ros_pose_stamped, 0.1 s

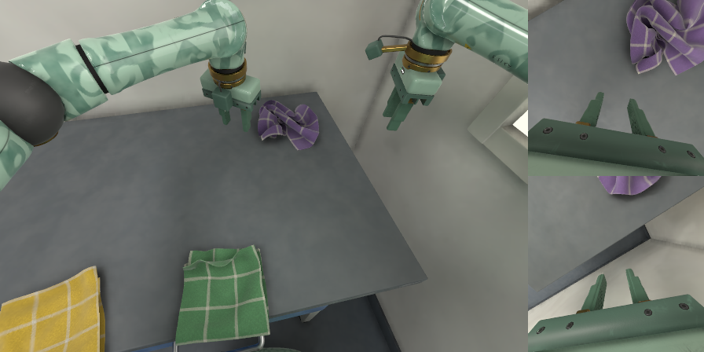R 580 -280 989, 0 1 -100, 99 -12 0, 36. L 602 64 960, 13 -1 -99, -42 -90 -5, 43. Base. Head 0 52. Camera 159 0 1324, 61 0 -79, 0 -100 0
right_pose: {position: {x: 0.5800, y: -0.2805, z: 0.9890}, orientation: {x: -0.750, y: -0.662, z: -0.003, w: 0.001}}
right_gripper: {position: 0.0357}
left_pose: {position: {x: 0.6021, y: 0.0638, z: 0.9603}, orientation: {x: -0.974, y: 0.218, z: -0.063, w: 0.009}}
left_gripper: {position: 0.0430}
base: {forward: 0.0000, left: 0.0000, turn_left: 0.000}
head: {pan: -0.002, tilt: 0.908}

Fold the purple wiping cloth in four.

right_pose: {position: {x: 0.5800, y: -0.2805, z: 0.9889}, orientation: {x: -0.750, y: -0.662, z: -0.003, w: 0.001}}
left_pose: {position: {x: 0.6126, y: 0.0419, z: 0.9553}, orientation: {x: -0.987, y: 0.145, z: -0.071, w: 0.012}}
base: {forward: 0.0001, left: -0.0001, turn_left: 0.000}
head: {pan: -0.001, tilt: 0.908}
